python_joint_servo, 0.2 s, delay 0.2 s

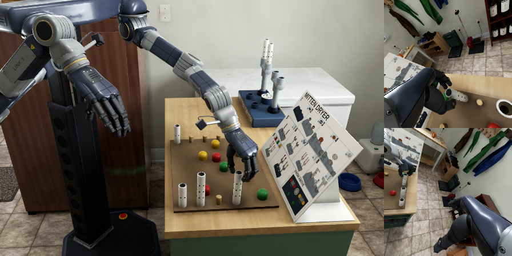R joints 70 79 -47 103 71 -100 19, 464 -363 370, 0 0 -100, 100 0 0, 96, tips 15 -12 123, 21 106 124, 4 106 125, -13 107 122, -28 104 102. L joints -11 72 -62 30 40 -54 29, 697 -68 127, -1 0 -100, -97 24 1, 34, tips 15 -23 124, 24 -72 125, 6 -72 125, -10 -40 66, -22 -39 59. Torso joints 701. Base. Camera 1016 -884 756, -45 75 -48, 86 52 1
right.servo_j([1.229, 1.375, -0.819, 1.793, 1.236, -1.741, 0.331])
right.gripper.move(0.096)
right.move_thumb(0.015, -0.012, 0.123)
right.move_index(0.021, 0.106, 0.124)
right.move_middle(0.004, 0.106, 0.125)
right.move_ring(-0.013, 0.107, 0.122)
right.move_little(-0.028, 0.104, 0.102)
left.servo_j([-0.200, 1.256, -1.077, 0.523, 0.693, -0.948, 0.513])
left.gripper.move(0.034)
left.move_thumb(0.015, -0.023, 0.124)
left.move_index(0.024, -0.072, 0.125)
left.move_middle(0.006, -0.072, 0.125)
left.move_ring(-0.010, -0.040, 0.066)
left.move_little(-0.022, -0.039, 0.059)
torso.move(0.701)
base.move(0.000, 0.000, 0.000)

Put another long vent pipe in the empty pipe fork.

left.servo_j([-0.206, 1.244, -1.076, 0.508, 0.687, -0.927, 0.514])
left.gripper.move(0.036)
left.move_thumb(0.015, -0.022, 0.124)
left.move_index(0.023, -0.072, 0.125)
left.move_little(-0.021, -0.040, 0.059)
